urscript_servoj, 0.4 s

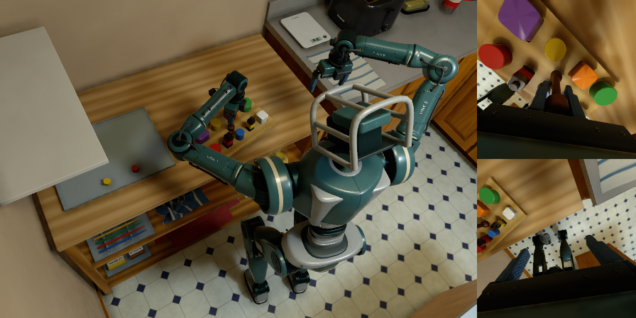R joints 148 29 -122 102 -43 85 -124, 387 -124 291, 1 0 -100, 0 -100 0, 110. L joints 81 47 -71 105 87 -103 112, 452 205 109, 1 -1 -100, 82 -58 1, 31. Torso joints 344. Base. Camera -405 555 1299, 47 -23 -85, -29 -95 10
servoj([2.5830, 0.5074, -2.1245, 1.7809, -0.7420, 1.4855, -2.1595]) # right
rq_move(0) # right
servoj([1.4087, 0.8135, -1.2404, 1.8336, 1.5162, -1.7945, 1.9484]) # left
rq_move(183) # left
set_torso([0.344])
set_base([0.000, 0.000, 0.0000])

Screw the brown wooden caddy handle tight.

servoj([1.4072, 0.8130, -1.2386, 1.8321, 1.5168, -1.7951, 1.7548]) # left
rq_move(254) # left
set_base([0.000, 0.000, 0.0001])
